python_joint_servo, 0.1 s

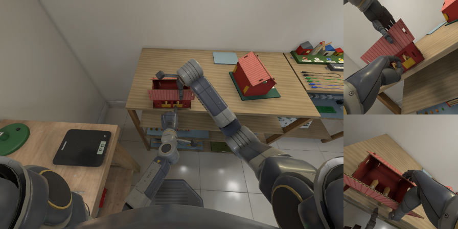R joints 7 43 -43 87 5 -86 38, 575 -44 1001, 5 0 -100, 100 0 5, 96, tips 16 -16 120, 21 114 119, 4 115 120, -12 114 117, -28 108 100. L joints 39 -18 -70 91 -83 -33 72, 464 -6 889, 58 0 -81, -81 1 -58, 0, tips 32 -78 95, 29 -110 122, 5 -40 64, -10 -38 59, -22 -37 54. Torso joints 662. Base. Head 0 58. Camera 101 0 1509, 53 0 -85, 0 -100 0
right.servo_j([0.114, 0.745, -0.755, 1.516, 0.091, -1.506, 0.667])
right.gripper.move(0.096)
right.move_thumb(0.016, -0.016, 0.120)
right.move_index(0.021, 0.114, 0.119)
right.move_middle(0.004, 0.115, 0.120)
right.move_ring(-0.012, 0.114, 0.117)
right.move_little(-0.028, 0.108, 0.100)
left.servo_j([0.686, -0.319, -1.221, 1.587, -1.447, -0.572, 1.252])
left.gripper.move(0.000)
left.move_thumb(0.032, -0.078, 0.095)
left.move_index(0.029, -0.110, 0.122)
left.move_middle(0.005, -0.040, 0.064)
left.move_ring(-0.010, -0.038, 0.059)
left.move_little(-0.022, -0.037, 0.054)
torso.move(0.662)
base.move(0.000, 0.000, 0.000)
head.move(0.001, 1.012)

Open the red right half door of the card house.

right.servo_j([0.114, 0.743, -0.754, 1.505, 0.100, -1.509, 0.663])
right.move_thumb(0.015, -0.016, 0.120)
right.move_index(0.021, 0.111, 0.120)
right.move_middle(0.003, 0.111, 0.122)
left.servo_j([0.795, -0.270, -1.334, 1.559, -1.356, -0.590, 1.199])
left.move_ring(-0.010, -0.037, 0.058)
head.move(0.002, 1.011)
